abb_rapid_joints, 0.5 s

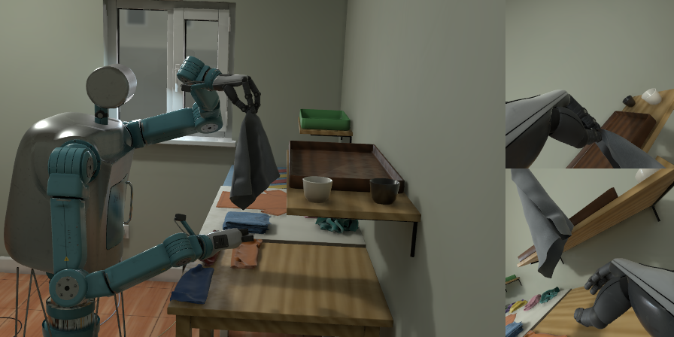R joints 12 19 -2 118 72 -44 24, 509 -115 164, 15 95 -29, 97 -8 23, 38, tips 15 20 124, 21 73 125, 4 74 125. L joints 114 6 -56 99 38 -91 57, 544 -66 519, 57 -21 -79, -74 28 -61, 0, tips 15 -35 126, 22 -48 125, 5 -46 124. Torso joints 225. Base. Camera 614 -1772 710, -4 98 -21, 100 4 4
T_ROB_R: MoveAbsJ [11.8,19.3,-2.4,117.7,72.4,-44.2,24.1], vmax, fine, tool0;
T_ROB_R: g_MoveTo 38.2;
T_ROB_R: Set_thumb [14.9,20.2,124.0];
T_ROB_R: Set_index [20.7,73.0,125.4];
T_ROB_R: Set_middle [4.1,73.8,125.2];
T_ROB_L: MoveAbsJ [114.2,6.4,-55.8,98.7,38.4,-91.1,56.9], vmax, fine, tool0;
T_ROB_L: g_MoveTo 0.0;
T_ROB_L: Set_thumb [15.0,-35.1,125.5];
T_ROB_L: Set_index [21.9,-47.6,124.8];
T_ROB_L: Set_middle [4.6,-46.3,124.2];
Set_torso [224.6];
Set_base [0.0,0.0,0.0];

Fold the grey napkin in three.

T_ROB_R: MoveAbsJ [9.4,16.6,-2.8,119.2,73.3,-40.9,21.9], vmax, fine, tool0;
T_ROB_R: g_MoveTo 38.3;
T_ROB_R: Set_thumb [15.0,20.7,124.0];
T_ROB_R: Set_index [20.7,72.5,125.3];
T_ROB_R: Set_middle [4.1,73.1,125.1];
T_ROB_L: MoveAbsJ [118.0,1.3,-55.5,91.4,37.0,-89.6,56.1], vmax, fine, tool0;
T_ROB_L: Set_thumb [17.9,-61.7,115.5];
T_ROB_L: Set_index [18.9,-32.8,118.2];
T_ROB_L: Set_middle [5.1,-41.5,121.1];
